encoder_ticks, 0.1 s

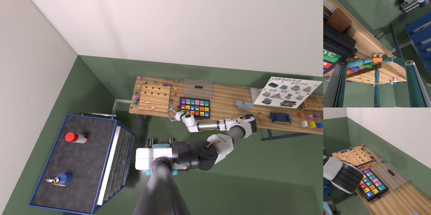R joints 59 62 -122 127 -12 -38 16, 408 -98 14, 47 43 -77, -30 90 32, 40, tips 0 -26 199, 23 13 199, -23 13 199. Torso joints 493. Base. Camera 31 -11 1136, 36 0 -93, -1 -100 0
2718,2753,663,3495,1917,1618,2232,40,0,-26,199,23,13,199,-23,13,199,493,0,0,2048

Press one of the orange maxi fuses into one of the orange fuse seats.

2716,2752,663,3490,1908,1624,2241,40,0,-27,199,23,14,199,-23,13,199,493,0,0,2048
